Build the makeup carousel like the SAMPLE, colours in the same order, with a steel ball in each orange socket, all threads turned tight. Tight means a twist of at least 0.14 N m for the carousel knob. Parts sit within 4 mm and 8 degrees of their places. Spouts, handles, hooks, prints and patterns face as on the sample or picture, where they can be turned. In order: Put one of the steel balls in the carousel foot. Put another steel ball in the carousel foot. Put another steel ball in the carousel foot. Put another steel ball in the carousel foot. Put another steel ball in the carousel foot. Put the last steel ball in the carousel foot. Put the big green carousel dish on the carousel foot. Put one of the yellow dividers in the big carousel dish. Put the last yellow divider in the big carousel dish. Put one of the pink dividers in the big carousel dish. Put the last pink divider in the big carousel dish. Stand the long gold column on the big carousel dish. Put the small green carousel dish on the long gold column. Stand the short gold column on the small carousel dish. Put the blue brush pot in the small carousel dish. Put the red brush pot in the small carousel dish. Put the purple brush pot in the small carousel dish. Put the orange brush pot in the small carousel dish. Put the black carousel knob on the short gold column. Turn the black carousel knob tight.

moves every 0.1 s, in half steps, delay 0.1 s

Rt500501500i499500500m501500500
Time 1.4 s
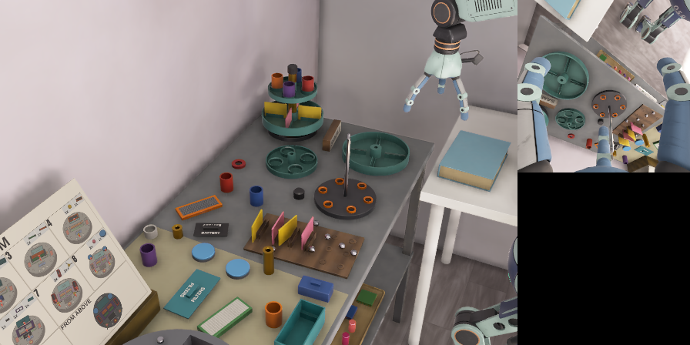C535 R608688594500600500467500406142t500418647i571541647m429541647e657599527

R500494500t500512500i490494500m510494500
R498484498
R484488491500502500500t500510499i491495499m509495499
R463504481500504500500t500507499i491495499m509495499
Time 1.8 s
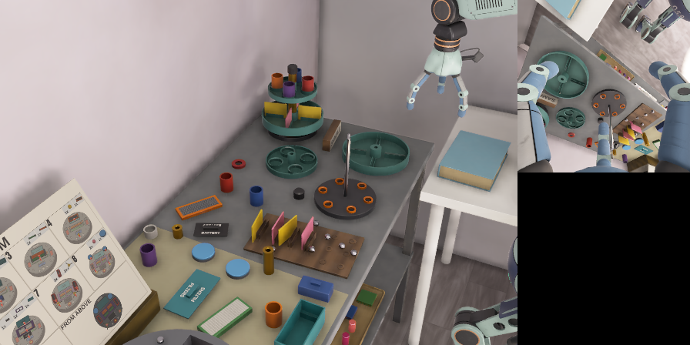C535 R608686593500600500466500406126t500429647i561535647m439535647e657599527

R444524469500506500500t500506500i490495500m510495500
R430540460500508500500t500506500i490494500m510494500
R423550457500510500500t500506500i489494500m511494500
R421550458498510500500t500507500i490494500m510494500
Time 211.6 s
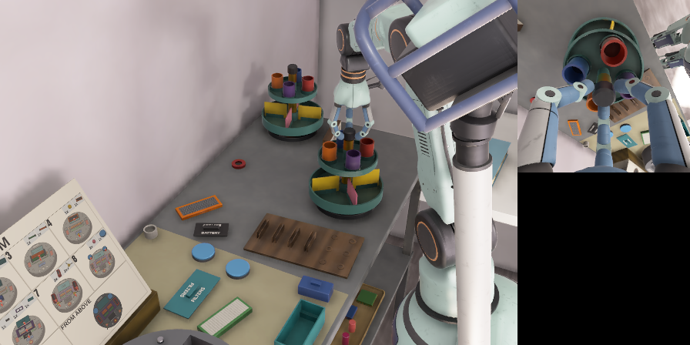C535 R549697577500600500493500400031t500477647i521512646m480512647e569603498

Rt500501499i496498500m501500499
Rt500506497i494496497m508495496
Rt500515493i482490490m519489489
Rt500522489i475485484m527484483
Rt500518492i480488488m522487487
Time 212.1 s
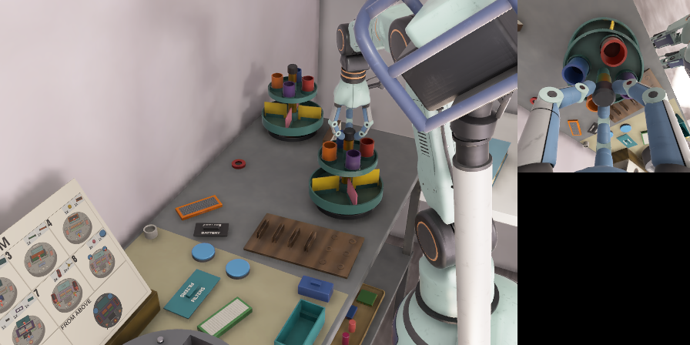C535 R549697577500600500493500400026t500479646i518510646m481511647e569603498

R500498500500524500500t500517492
R500498500500568500500
R500500500500598500500i479489488
R500500500500608500500t500518491i478488487m523486486
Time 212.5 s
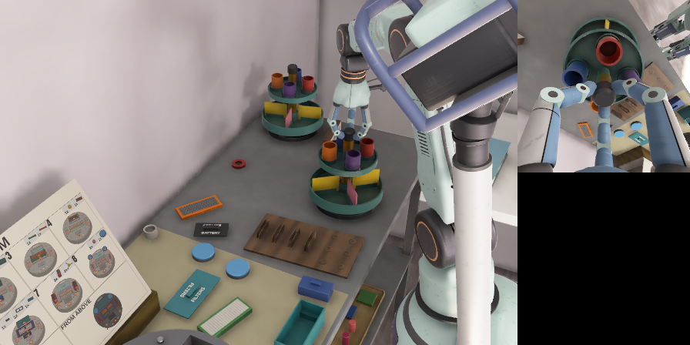C535 R549697577500600500470500405025t500480646i518510646m482511646e569603498

R500500500500606500500t500520490i475487485m525484484
R500500500500606500500t500522488i472485482m528483481
R500500500500610500500t500523487i471485480m529482480
R500500500500608500500
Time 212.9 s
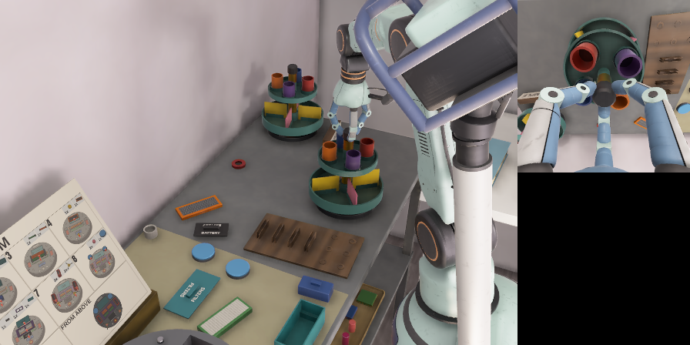C535 R550697577500600500410500457024t500480646i518510646m483511646e569603498

R500500500500608500500m528482480
R498500500500608500500
R498500500500608500500
R500500500500610500500
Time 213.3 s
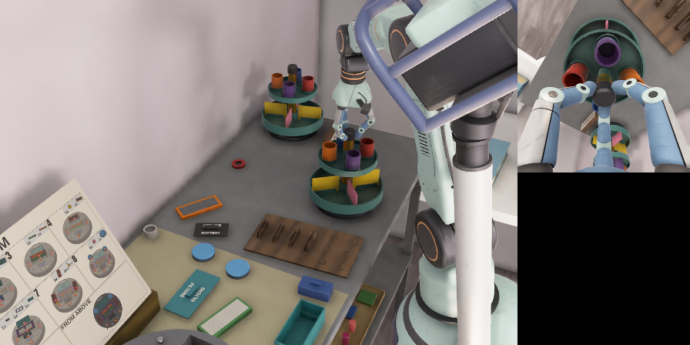C535 R550697577500600500407500537024t500481646i518510646m483511646e569603498

R500500502500608500500
R500500502500610502500
R500500502500606502500
R500500502500608500500
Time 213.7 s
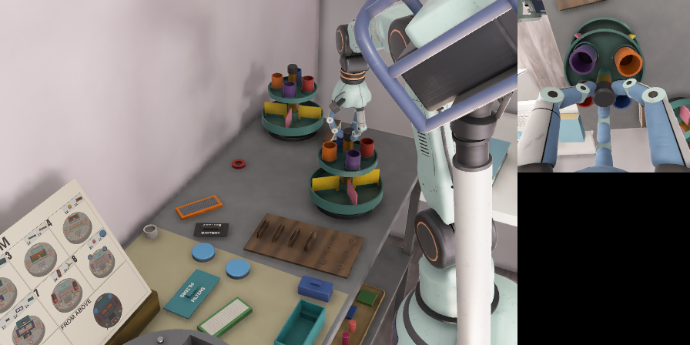C535 R549697577500600500464500593024t500480646i518510646m482510646e569603498

R500500502500610500500
R500500502500608500500
R500500502500608500500
R500500502500608500500
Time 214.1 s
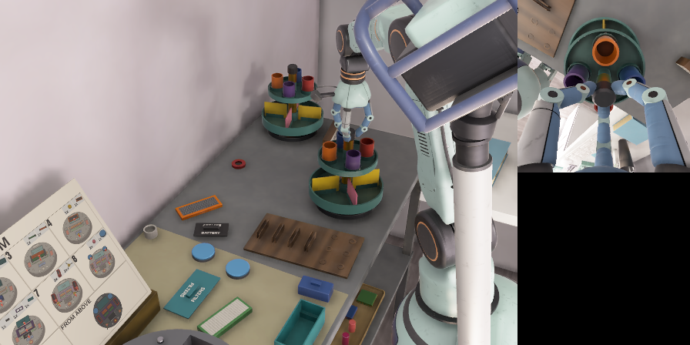C535 R549697577500600500544500590024t500480646i518510646m482510646e569603499

R500500502500610500500
R500500502500610500500
R502500500500608500500
R502500500502608500500
